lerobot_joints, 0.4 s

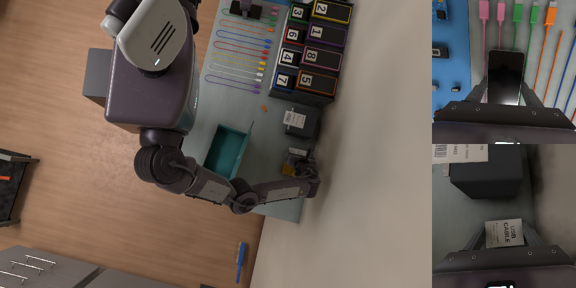R joints 47 18 -57 37 -58 -9 5, 575 -113 18, 9 43 -90, 99 -15 3, 79. L joints -13 76 -27 75 -44 -2 65, 295 572 15, 7 -1 -100, -17 -99 0, 74. Torso joints 927. Base. Camera 221 -238 1246, -2 11 -99, 100 8 -1
{"right_j1.pos": 47.2, "right_j2.pos": 17.7, "right_j3.pos": -57.0, "right_j4.pos": 37.3, "right_j5.pos": -57.7, "right_j6.pos": -9.2, "right_j7.pos": 4.7, "right_grip.pos": 72, "left_j1.pos": -13.1, "left_j2.pos": 75.7, "left_j3.pos": -27.0, "left_j4.pos": 74.7, "left_j5.pos": -43.7, "left_j6.pos": -2.2, "left_j7.pos": 65.3, "left_grip.pos": 67, "t1.pos": 926.6, "forward.pos": 0.0, "left.pos": 0.0, "turn_left.pos": 0.0}

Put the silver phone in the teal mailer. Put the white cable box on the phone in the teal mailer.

{"right_j1.pos": 37.3, "right_j2.pos": 28.9, "right_j3.pos": -50.2, "right_j4.pos": 63.6, "right_j5.pos": -55.3, "right_j6.pos": -18.5, "right_j7.pos": 9.6, "right_grip.pos": 69, "left_j1.pos": -22.0, "left_j2.pos": 87.2, "left_j3.pos": -25.3, "left_j4.pos": 86.3, "left_j5.pos": -38.1, "left_j6.pos": 1.0, "left_j7.pos": 74.0, "left_grip.pos": 62, "t1.pos": 926.7, "forward.pos": 0.0, "left.pos": 0.0, "turn_left.pos": 0.0}
